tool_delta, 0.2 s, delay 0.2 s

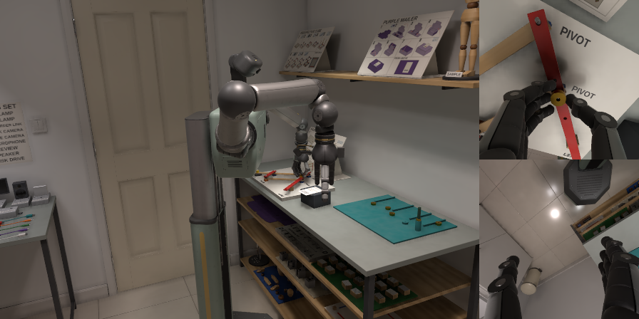R 244 426 1140, 0 100 -1, 19 1 98, 126, tips 0 -75 145, 23 74 147, 0 74 147, -23 74 147. L 333 730 2200, 0 100 0, 65 0 -76, 20, tips 0 19 145, 23 -14 145, 0 -19 147, -23 -14 145. Base. Camera 800, -1 27 96, 100 5 0

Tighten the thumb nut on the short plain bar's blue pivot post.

R500500500 L500500500500500531502t500501500i500498500m500499500r500498500 B500500500
